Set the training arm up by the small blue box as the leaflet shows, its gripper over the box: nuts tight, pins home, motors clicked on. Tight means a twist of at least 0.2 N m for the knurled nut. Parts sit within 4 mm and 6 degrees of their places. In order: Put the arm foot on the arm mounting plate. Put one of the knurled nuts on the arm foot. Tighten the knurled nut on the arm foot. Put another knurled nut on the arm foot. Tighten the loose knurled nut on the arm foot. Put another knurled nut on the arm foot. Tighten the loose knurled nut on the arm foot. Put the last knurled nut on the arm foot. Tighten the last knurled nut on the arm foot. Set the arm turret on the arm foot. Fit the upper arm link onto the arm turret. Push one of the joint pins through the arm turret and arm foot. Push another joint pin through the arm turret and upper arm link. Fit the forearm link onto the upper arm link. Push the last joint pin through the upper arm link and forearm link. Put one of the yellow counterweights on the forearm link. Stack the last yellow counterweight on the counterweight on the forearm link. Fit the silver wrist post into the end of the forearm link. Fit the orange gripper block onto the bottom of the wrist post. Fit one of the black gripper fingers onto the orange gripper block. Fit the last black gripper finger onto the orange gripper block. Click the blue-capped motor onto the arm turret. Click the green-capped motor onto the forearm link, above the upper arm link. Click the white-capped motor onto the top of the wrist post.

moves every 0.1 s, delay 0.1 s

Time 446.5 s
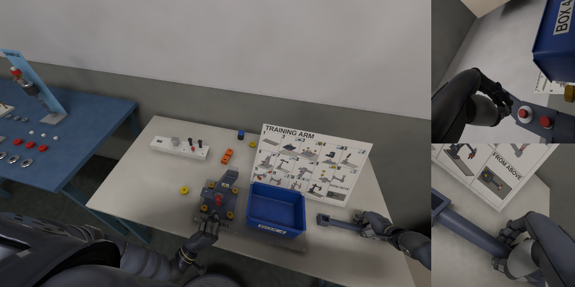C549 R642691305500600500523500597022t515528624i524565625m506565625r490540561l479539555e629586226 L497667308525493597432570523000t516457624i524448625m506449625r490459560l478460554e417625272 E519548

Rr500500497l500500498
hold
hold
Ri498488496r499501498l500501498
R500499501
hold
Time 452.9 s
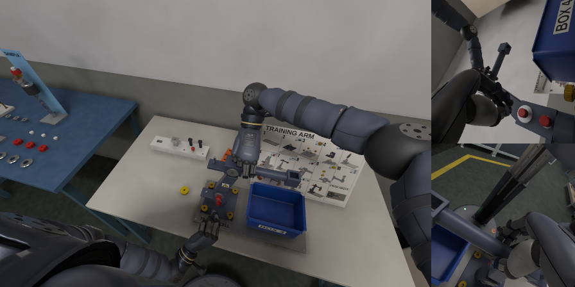C549 R525621327503600500477501403021t516528624i524565625m507565625r490543556l478542551e575558294 L497667308525493597432570523000t516457624i524448625m506449625r490459560l478460554e417625272 E519548

R500512499
R499510500
R499512500
R499513501e499512499
Re498514499
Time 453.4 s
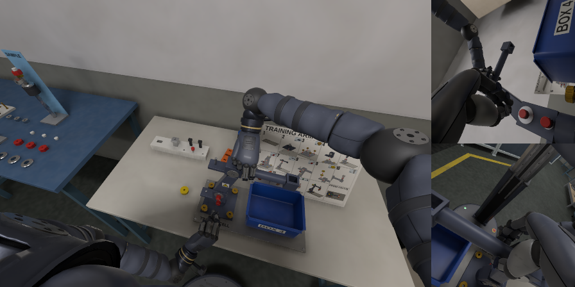C549 R525623327502600501477501403020t517529624i524564625m507564624r490543556l478542551e574561295 L497667309525492597432570523000t516457624i524448625m506449625r490459560l478460554e417625273 E519548

hold
hold
R499512501
R499511501
R499504502
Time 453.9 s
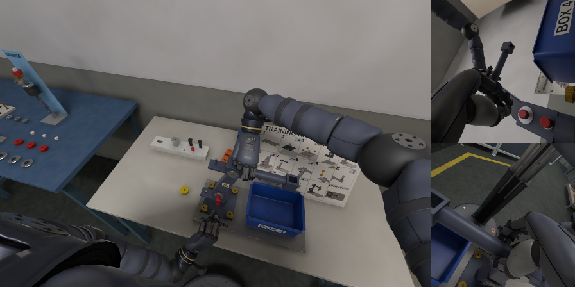C549 R525624327501600501477501403020t517529624i524564625m507564624r490543556l478542551e575562294 L497668309525493597432570523000t516457624i524448625m506449625r490459560l478460554e418626273 E519548

R499495502
R499487501
R499479500
R500477499e503485500
R501480498e502487501 Le499500503
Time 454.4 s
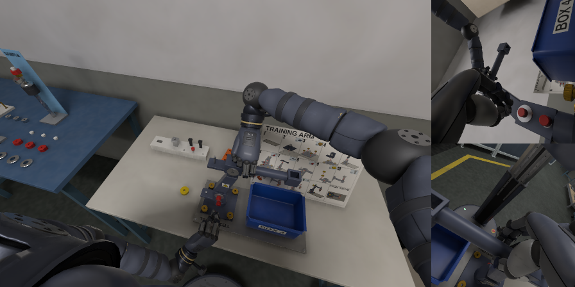C549 R525617327503600501477501403020t516528624i524564625m507564625r490543556l478542551e575558294 L497667308525493597432570523000t516457624i524448625m506449625r490459560l478460554e417625272 E519548

R500488499e502493499
R500494500e499497501
Re500500500
hold
hold
